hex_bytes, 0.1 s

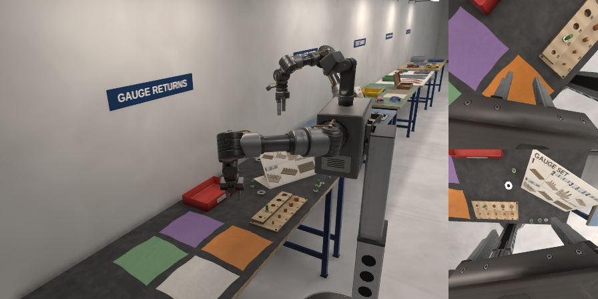R 314 471 1897, -1 100 -5, 37 5 93, 110. L 5 771 1424, 4 94 35, 99 0 -13, 42. Base. Camera 985, -2 34 94, 100 5 0

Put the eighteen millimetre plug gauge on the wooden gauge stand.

8258228CA85F7FF7460008008008008008008009DB800800800
